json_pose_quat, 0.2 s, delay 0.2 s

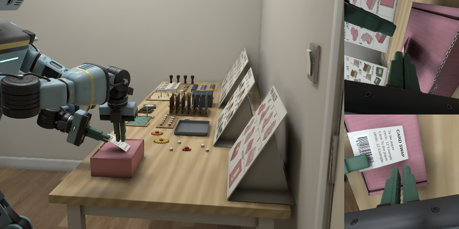R 561 -37 123, 0 23 -97, 100 1 0, 6. L 500 -6 108, 94 0 -34, -34 0 -94, 0. Base. Camera 904 -1339 533, -13 96 -24, 99 13 0
{"right": {"position": [0.561, -0.037, 0.123], "rotation": [0.081, -0.699, -0.706, -0.080], "gripper": 0.006}, "left": {"position": [0.500, -0.006, 0.108], "rotation": [0.406, -0.578, 0.579, -0.407], "gripper": 0.000}, "base": [0.000, 0.000, 0.000]}

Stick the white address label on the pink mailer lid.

{"right": {"position": [0.563, 0.011, 0.099], "rotation": [0.081, -0.698, -0.706, -0.084], "gripper": 0.008}, "left": {"position": [0.494, -0.007, 0.085]}}
